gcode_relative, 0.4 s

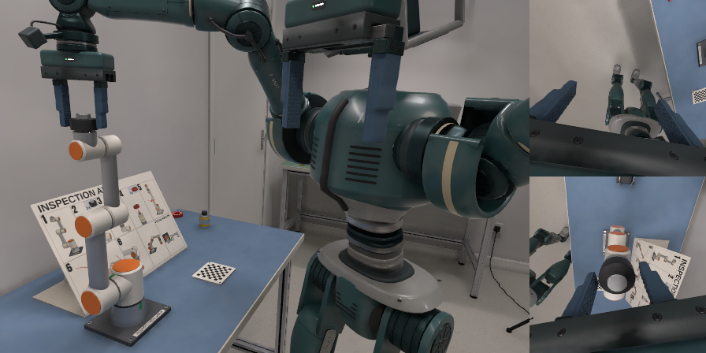R 535 -258 1284, 1 0 -100, 80 -60 1, 58. L 351 193 1322, 0 0 -100, 0 -100 0, 110. Base. Camera 593 444 1348, -54 -81 -25, -84 55 4

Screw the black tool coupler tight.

T1 G91 G1 X0.0 Y0.2 Z-0.1 A-0.1 B0.5 C46.3 S58.1
